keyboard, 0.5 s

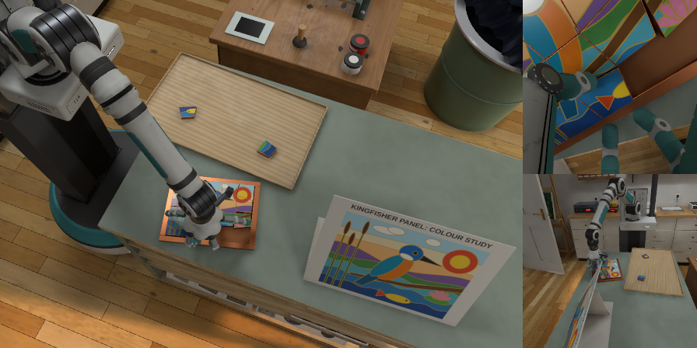R -108 1081 337, 0 100 0, -11 0 -99, 50, tips 0 -33 147, 112 -36 129, 19 27 147, -19 26 147, -112 -36 129. Base. Camera 1113, 4 90 43, 100 -4 0

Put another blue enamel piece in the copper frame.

> a2 r17 w7 q3 thumb 0 1 0
